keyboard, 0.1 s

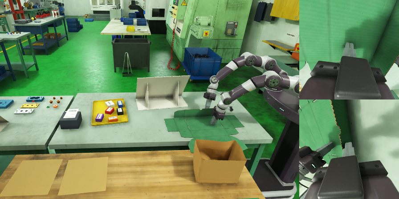R 452 781 1264, -20 90 -39, -12 37 92, 0. L 472 827 1145, -19 97 14, -7 -15 99, 0. Base. Camera 1695, 1 49 87, 100 -2 0

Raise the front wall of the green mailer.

R> d1 f5 s9 L> z5
